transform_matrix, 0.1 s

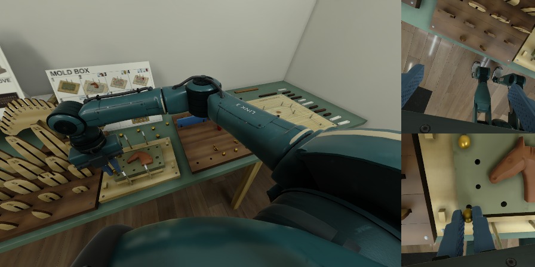R 451 74 50, 0 0 -100, -2 -100 0, 12. L 438 325 298, 0 0 -100, 0 -100 0, 110. Base. Head -31 43. Camera 100 -43 435, 62 -38 -68, -52 -85 0
right matrix: 1.000 -0.020 0.000 0.451 -0.020 -1.000 -0.002 0.074 0.000 0.002 -1.000 0.050; gripper: 0.012
left matrix: 1.000 0.001 0.001 0.438 0.001 -1.000 0.000 0.325 0.001 0.000 -1.000 0.298; gripper: 0.110
base: 0.000 0.000 0.000
head: -0.549 0.750

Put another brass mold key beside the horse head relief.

right matrix: 1.000 -0.020 0.001 0.452 -0.020 -1.000 -0.003 0.073 0.001 0.003 -1.000 0.047; gripper: 0.000
head: -0.548 0.750
